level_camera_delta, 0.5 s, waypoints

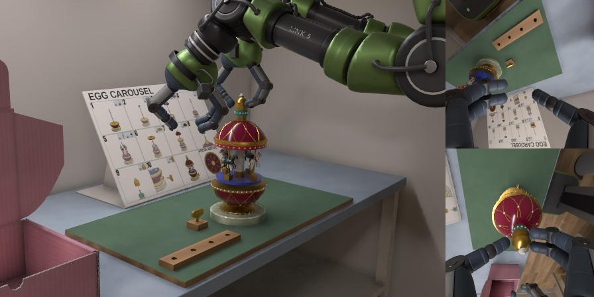R 42 164 1123, 1 99 -16, 90 -8 -42, 28, tips 0 -23 130, 12 22 131, -12 22 131. L -61 181 950, -9 94 33, -97 0 -26, 35, tips 0 27 129, 12 -26 131, -12 -25 130. Base. Camera 422, 1 22 98, 100 -3 0

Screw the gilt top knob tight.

R500500500500514500489t500506499i500494500m500494499 L500500500500500500501t500500500i500500500m500500500 B500500500
